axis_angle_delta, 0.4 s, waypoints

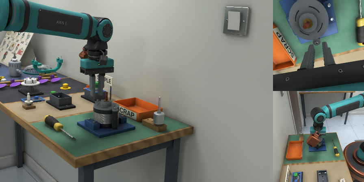R 679 -49 117, 1 1 -100, -91 42 0, 20. Camera -278 -803 442, 83 51 -25, 53 -85 4

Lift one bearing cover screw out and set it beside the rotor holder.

position: 0.4 -0.4 -2.2; rotation: -0.12 0.07 0.99 5.4
